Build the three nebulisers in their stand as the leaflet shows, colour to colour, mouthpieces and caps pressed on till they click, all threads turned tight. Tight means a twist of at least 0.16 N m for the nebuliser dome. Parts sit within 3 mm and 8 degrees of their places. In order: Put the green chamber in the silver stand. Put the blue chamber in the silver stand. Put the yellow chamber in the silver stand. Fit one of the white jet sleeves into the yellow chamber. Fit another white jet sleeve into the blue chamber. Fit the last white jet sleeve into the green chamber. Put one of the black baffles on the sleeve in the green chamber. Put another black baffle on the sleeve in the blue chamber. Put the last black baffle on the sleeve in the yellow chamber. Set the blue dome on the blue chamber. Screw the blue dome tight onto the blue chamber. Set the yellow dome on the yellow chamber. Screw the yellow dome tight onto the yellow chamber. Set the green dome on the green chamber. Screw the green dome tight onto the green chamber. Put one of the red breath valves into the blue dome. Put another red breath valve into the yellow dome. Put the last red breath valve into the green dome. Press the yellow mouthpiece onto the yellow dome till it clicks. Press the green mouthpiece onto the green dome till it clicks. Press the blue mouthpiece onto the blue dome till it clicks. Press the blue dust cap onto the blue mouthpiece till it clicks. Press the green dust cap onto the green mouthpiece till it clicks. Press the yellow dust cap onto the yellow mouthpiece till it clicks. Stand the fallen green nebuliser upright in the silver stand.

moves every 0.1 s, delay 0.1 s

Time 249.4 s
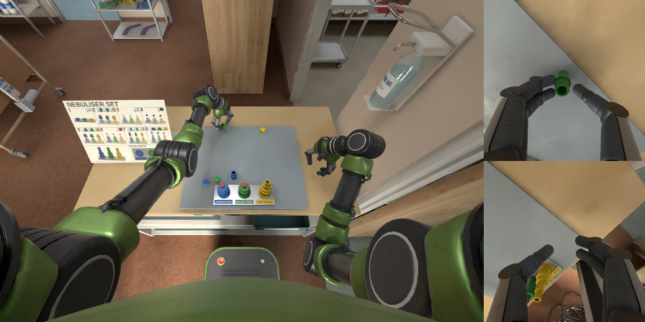C561 R569666336500600500570500428033t500475646i512525647m488525647e557656254 L473694412499600499577501563025t500522645i512479646m488480646e451620317 E500560

Lt500498500i500502500m500502500
Lt500492497i500507498m500506498
Lt500496500i500505500m500505500
Li500504501m500504501
Lt500499500i500501500m500501500
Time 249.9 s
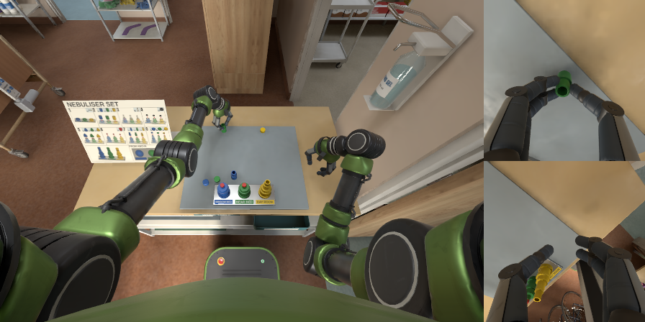C561 R569666336500600500570500428033t500475646i512525647m488525647e557656255 L473694412499600499577501563013t500516645i512485646m488486646e451620317 E500560

Lt500491496i500506497m500506497
Lt500484492i500512494m500511494
Lt500484492i500513494m500512494
Lt500483493i500514495m500513495
Lt500484493i500514494
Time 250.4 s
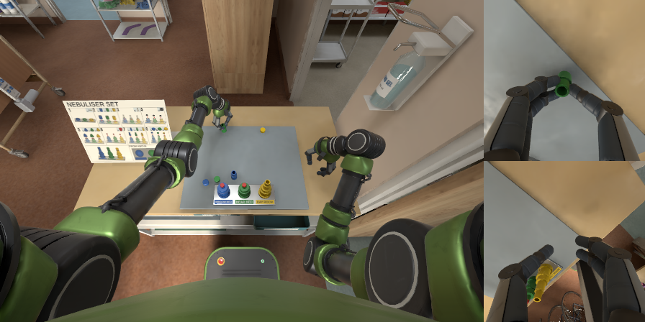C561 R569666336500600500570500428033t500475646i512525647m488525647e557656254 L473694412499600499577501563010t500513644i512486646m488488645e451620317 E500560

hold
Li500515494
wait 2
L499490497
L500480496
L502464490
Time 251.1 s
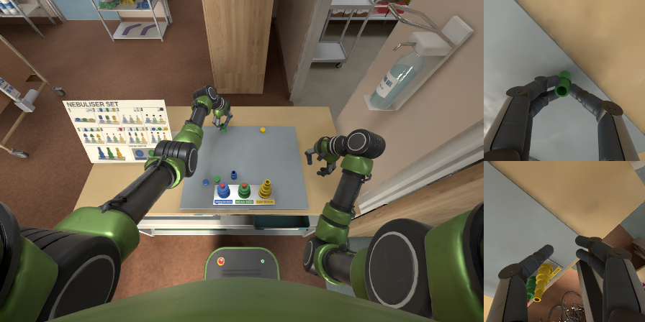C561 R569666336500600500570500428033t500475646i512525647m488525647e557656254 L473694412499600499577501563009t500513644i512486646m488488646e451620317 E500560

L505453482499501501500
L509449468
L512451456
L515458445499501501500
L517466438
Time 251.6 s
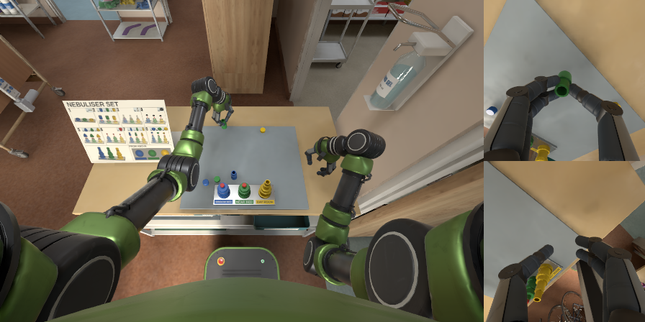C561 R569666336500600500570500428033t500475646i512525647m488525647e557656254 L476677404498600499578502562009t500513644i512486646m488488646e451629308 E500560

L519475433498501501500
L520481431498501501500
L521487430
L521491429498501501500
L521494429
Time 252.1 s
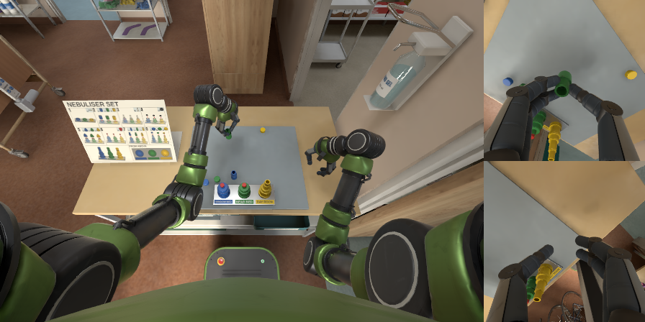C561 R569666337500600500570500428033t500475646i512525647m488525647e557656255 L483667379497600498579503561009t500513644i512486646m488488646e453643291 E500560

L521495429498501501500
L521496429
L521496429498501501500
L521497429t500485494
L520497431499501501500
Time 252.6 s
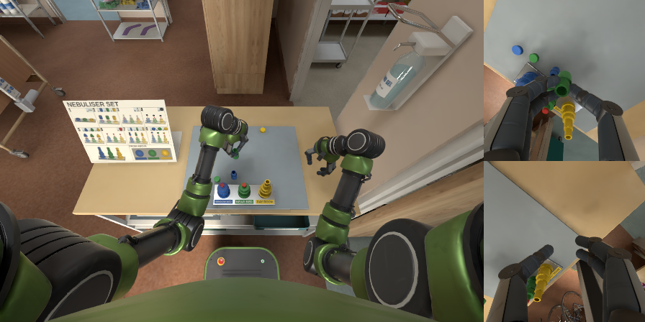C561 R569666337500600500570500428033t500475646i512525647m488525647e557656255 L492665351496600497580505560009t500513644i512486646m488488646e453651272 E500560

L518500436499501501500
L516502444499501501500
L512506458
L508508472499501501500
L504507485
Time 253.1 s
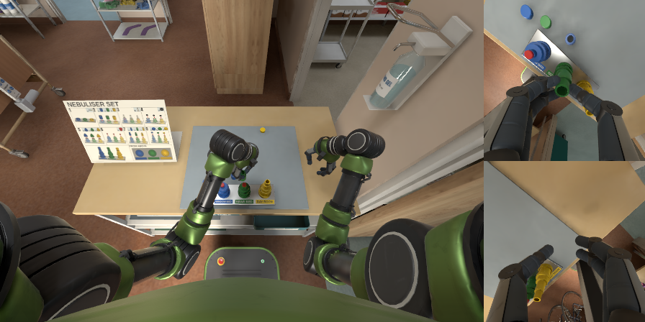C561 R569666337500600500570501428033t500475646i512525647m488525647e557656255 L499665328494600496580507559009t500513644i512486646m488488646e451655257 E500560

hold
L500502497499500500500
hold
hold
hold
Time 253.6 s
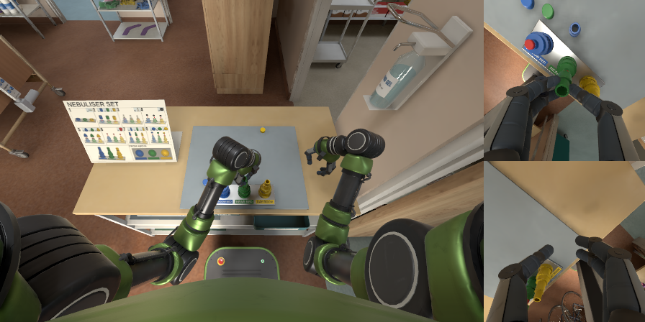C561 R569666337500600500570500428033t500475646i512525647m488525647e557656255 L500667324494600495580508559009t500513644i512486646m488488646e450656255 E500560

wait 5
L499501500501500500500
L499503500502500500500
L499505500
L500506500502500500500
L500507500
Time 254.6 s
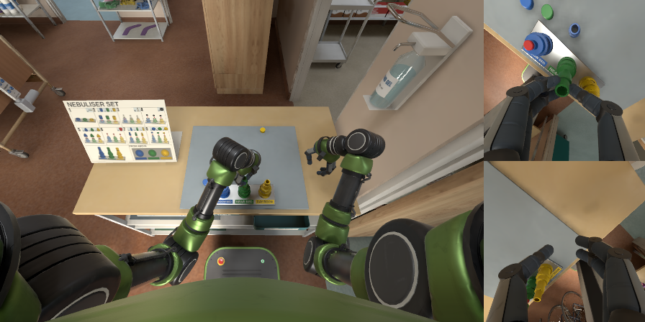C561 R569666337500600500570501428033t500475646i512525647m488525647e557656255 L500668324493600496580508559009t500513644i512486646m488488646e449656254 E500560

L500507499
L499508499
L499507499
L499507499
L500505499
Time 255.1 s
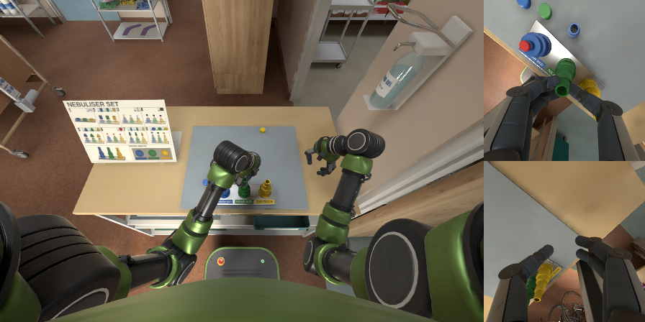C561 R569666337500600500570501428033t500475646i512525647m488525647e557656255 L500671324493600497580507559009t500513644i512486646m488488646e448656253 E500560

hold
hold
L499501499t500486494i500516493
hold
hold
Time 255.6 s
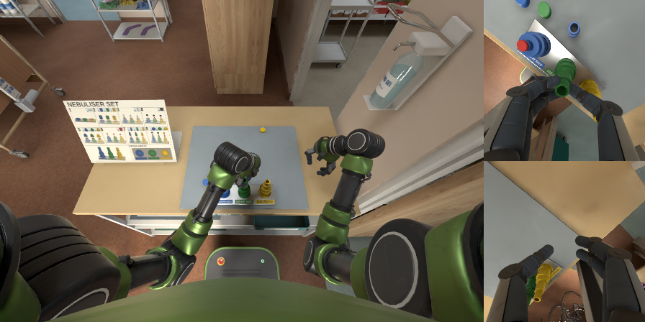C561 R569666337500600500570501428033t500475646i512525647m488525647e557656255 L501673324493600497580507559009t500513644i512486646m488488646e448656252 E500560

L499503499
L499506499t500478489i500521490m500518492
L499509499t500477488i500523489m500519491
L499512499t500476487m500519491
L499514499
L499514499
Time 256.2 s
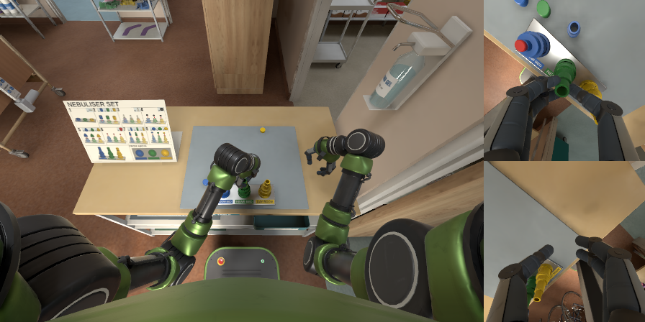C561 R569666337500600500570501428033t500475646i512525647m488525647e557656256 L501674325494600497580507559008t500513644i512486646m488489645e447656252 E500560

L499515499
L499515499t500476487i500521491
hold
hold
hold
hold
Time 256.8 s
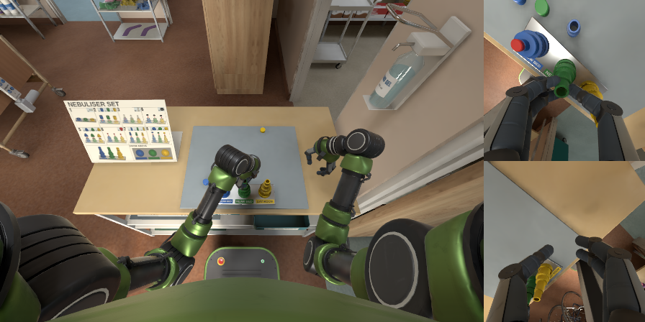C561 R569666338500600500570501428033t500475646i512525647m488525647e557656256 L501676325494600497580507559008t500512643i512486645m488488645e447656252 E500560

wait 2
L498509499
L498506499
L498503499
L498500499t500482491i500516494m500515494
Lt500494497i500506498m500505498
L499500499t500501500i500499500m500499500
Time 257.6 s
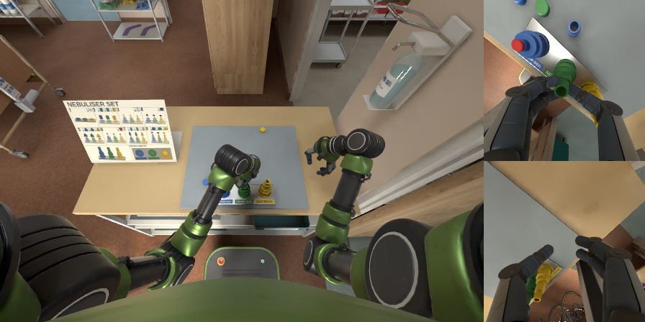C561 R569666337500600500570501428033t500475646i512525647m488525647e557656256 L501675325493600497580507559009t500512643i512485646m488488645e447656251 E500560

Lt500502500i500498500m500498500
Lt500502500i500498500m500498500
hold
L499499499t500504500i500497500m500496500
L499491499t500506501i500495500m500493501
L496482500t500506501i500494500m500491501
L482481507500501499500t500505502i500497501m500495501
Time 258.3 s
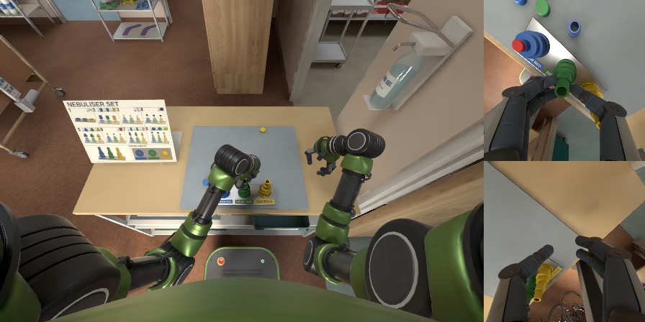C561 R569666337500600500570501428033t500475646i512525647m488525647e557656255 L500675324493600497580507559019t500518643i512481646m488483645e447656251 E500560

L468488515500503499500t500507502i500495501m500494501
L462506529501504498500t500507501i500496501m500495501
L467522539501505498500i500496500
L479534543501505497500
L490537540501505497500
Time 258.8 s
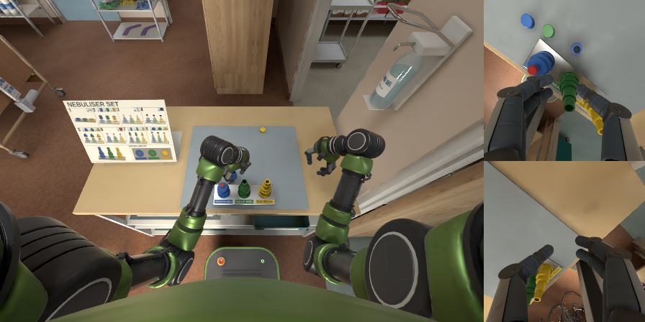C561 R569666337500600500570501428033t500475646i512525647m488525647e557656255 L491673332495600497583505556036t500527645i512474647m488474647e447656254 E500560

L497533529501505497500
L500526518502504498500
L500517508
hold
hold
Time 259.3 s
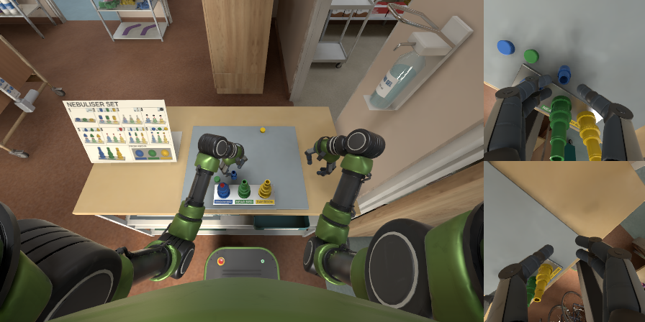C561 R569666337500600500570501428033t500475646i512525647m488525647e557656255 L489685343498600499586502551038t500528645i512473647m488474647e447655257 E500560

hold
hold
hold
hold
L500508499t500498500i500501500m500502500
L500517499t500493499i500505499m500506499
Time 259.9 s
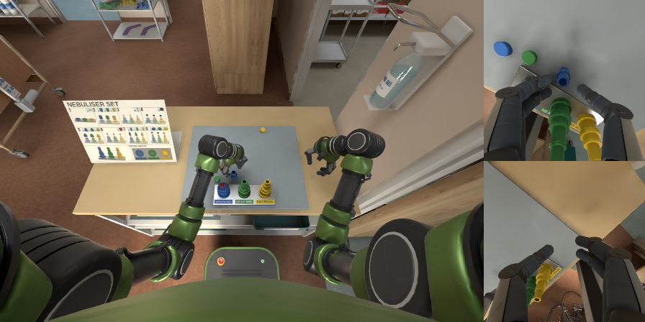C561 R569666337500600500570500428033t500475646i512525647m488525647e557656255 L489687344498600499586502551038t500528645i512473647m488474647e447655257 E500560

L500522499t500493500i500508500m500505500
L499521500t500495500i500505500m500505500
L499514499t500496500i500504500m500504500
Lt500498500m500502500
Lt500493498i500506499m500505499
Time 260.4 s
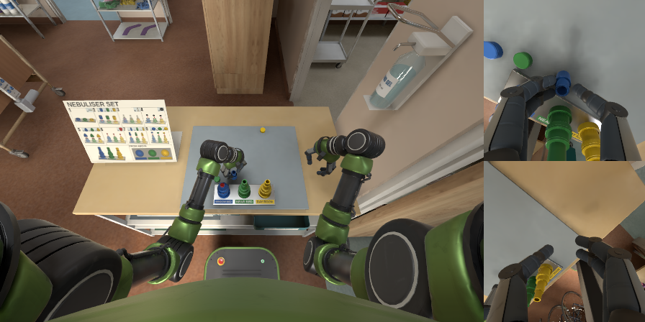C561 R569666337500600500570500428033t500475646i512525647m488525647e557656255 L489694344498600499586502551024t500521645i512479646m488480647e447656256 E500560

Lt500498500i500503500m500503500
Lt500497500i500504500m500505500
Lt500498501i500504500
Lt500497501i500504500m500504500
Lt500496500i500504500m500505500
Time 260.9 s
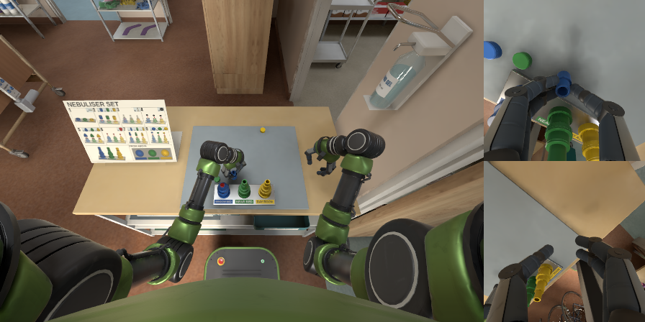C561 R569666337500600500570501428033t500475646i512525647m488525647e557656255 L489694344498600499586502551015t500517645i512485646m488485647e446656255 E500560

Lt500498499i500501499m500502499
Lt500491496i500507497m500507497
Lt500484492i500512495m500512495
Lt500482491i500514494m500514494
Lt500484493i500514495
hold
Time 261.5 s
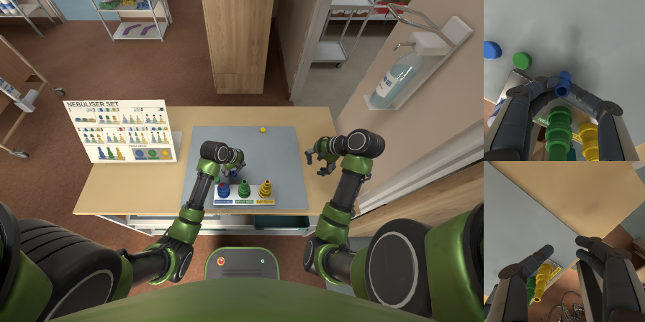C561 R569666337500600500570500428033t500475646i512525647m488525647e557656255 L489694344498600499586502551010t500513644i512486646m488487646e446656255 E500560

hold
L500492499
L499482499
L498467497499500501500
L496455494
